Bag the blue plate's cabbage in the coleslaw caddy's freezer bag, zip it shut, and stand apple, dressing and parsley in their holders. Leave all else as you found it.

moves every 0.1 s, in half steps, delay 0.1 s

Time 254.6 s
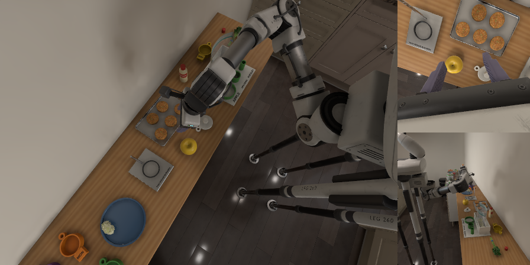C572 R490649304464593504500495600070e569605374

R438516395500480513500
R438518395501480515500
R436520396501480515500
R435522398500480513500
R433524399498480513500
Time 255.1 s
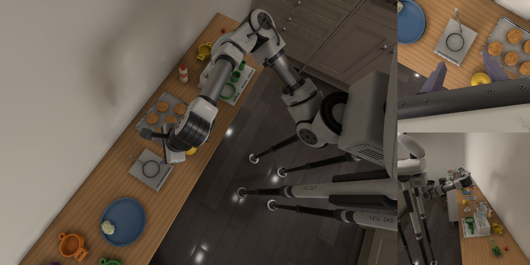C572 R474653278454589498483493598070e548604360

R432528401498482513500
R430530402498482513500
R429532405498482513500
R428536407498480511500
R426538410496480512500
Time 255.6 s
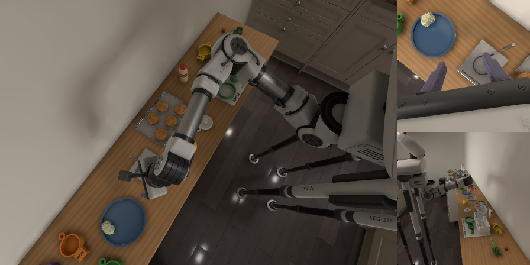C572 R458660253446584489468492595070e531609342

R425542410496480512500
R423544413497482514500
R423546418496482512500
R424548421496482512500
R426548427496484512500
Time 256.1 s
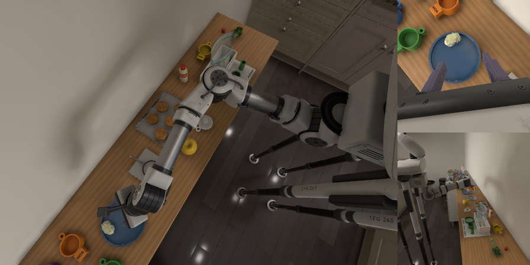C572 R439671230441578478454491588070e520620324

R438544442497488510500
R453532460498490507500
R472518482
R488506496
hold
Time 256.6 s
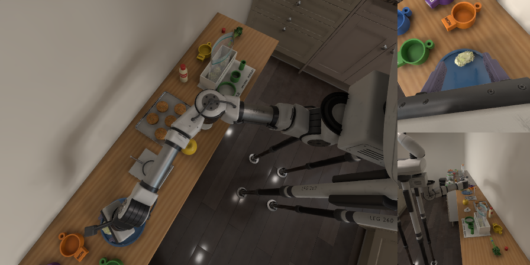C572 R428679218439574471447489584070e515629310

hold
hold
R496512499498490501500
R489526498500480500500
R482544496500474500500
R480550492500474500497
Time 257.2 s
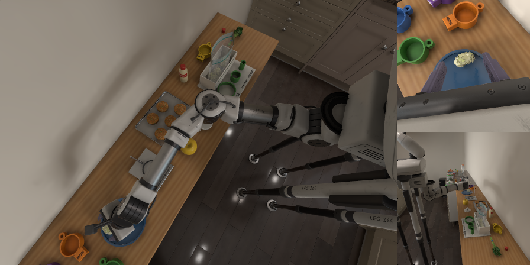C572 R427681218441574467442489581070e515632311

R481550490500482500500
R483542489
R487538488500498500497
R488532491
R492522495500500500497
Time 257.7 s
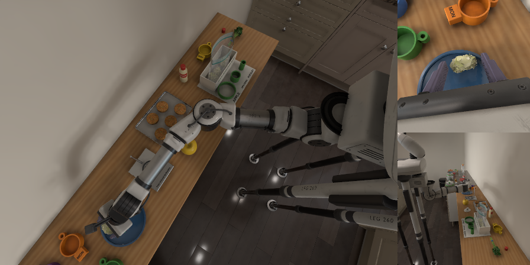C572 R422692216446574460432489572064e514640307

hold
R498500501500500500497
hold
R501500502500500500497
hold
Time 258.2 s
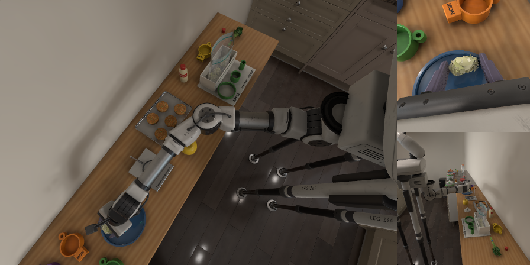C572 R421695215446574460432489572058e514641305

R500500500500500500497
hold
hold
R500500500500500500497
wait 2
R503472501
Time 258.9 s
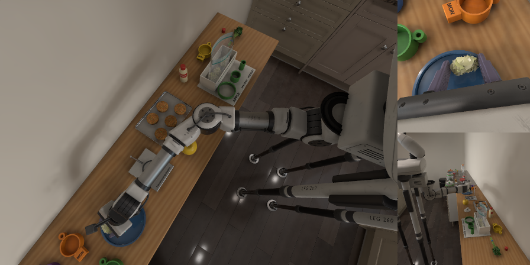C572 R421695215446574460432489572052e514641305

R508444505500502500500
R523420521502506499500
R544420539503510497500
R564430559504514492500
R579448571505518490500
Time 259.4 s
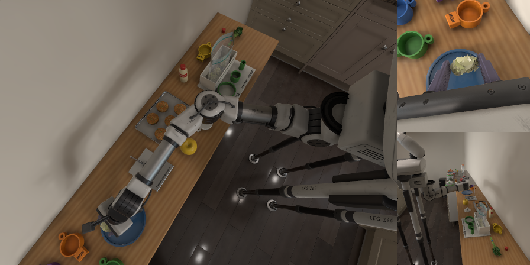C572 R427680221445575464435489575052e515633312

R587466581504520488500
R589474585504522488500
R584478591506524487500
R581478594506524487500
R578480597506524487500
